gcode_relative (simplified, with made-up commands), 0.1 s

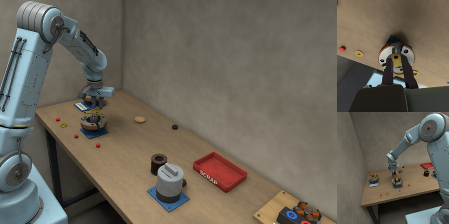R 462 231 108, 0 0 -100, 69 -72 0, 17. Camera -22 -714 633, 62 64 -46, 75 -66 9

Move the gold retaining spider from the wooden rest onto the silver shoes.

G91 G1 X-0.8 Y0.6 Z-3.2 A0.0 B-0.1 C-0.1 S0.0
